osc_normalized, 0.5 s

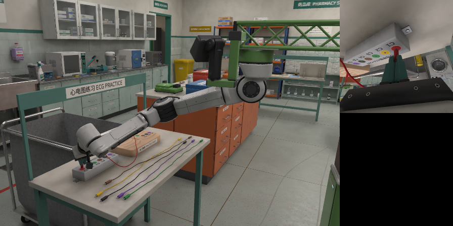R 1018 223 90, 52 -38 -76, 53 84 -6, 5. Base. Camera 245 1114 625, 35 -90 -26, -93 -37 1

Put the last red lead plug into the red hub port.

[-0.017, -0.016, -0.090, 0.000, 0.000, 0.000, 1.00, 0.000, 0.000, 0.000]
